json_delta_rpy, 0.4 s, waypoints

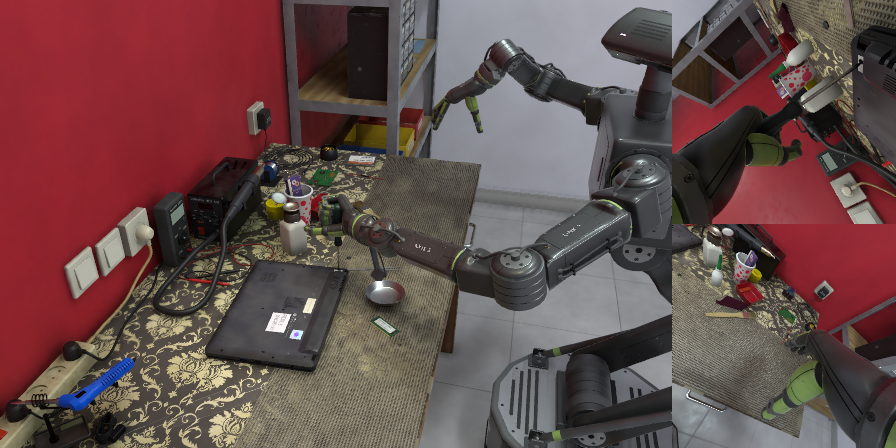R 439 -226 219, 0 0 -100, 100 0 0, 96, tips 15 -12 123, 21 106 124, 4 106 125, -13 107 122, -28 104 102. L 713 235 153, 99 10 -9, -10 99 5, 0, tips 34 -44 120, 21 -42 64, 6 -40 64, -10 -37 60, -23 -37 55. Camera 285 1382 880, 26 -82 -52, -96 -29 -2

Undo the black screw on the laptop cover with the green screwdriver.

{"right": {"position": {"x": 0.1, "y": -0.4, "z": 0.0}, "rotation": {"roll": 0.0, "pitch": -0.1, "yaw": 0.0}}, "left": {"position": {"x": -7.2, "y": 23.9, "z": -5.0}, "rotation": {"roll": 0.2, "pitch": -1.1, "yaw": 18.5}, "thumb": {"thumb_x": -0.1, "thumb_y": -0.9, "thumb_z": -0.2}, "index": {"index_x": 0.0, "index_y": -1.0, "index_z": -2.0}, "middle": {"middle_x": -3.0, "middle_y": 0.0, "middle_z": 0.0}, "ring": {"ring_x": 0.0, "ring_y": -2.0, "ring_z": -3.1}, "little": {"little_x": 0.9, "little_y": 0.0, "little_z": -0.1}}}
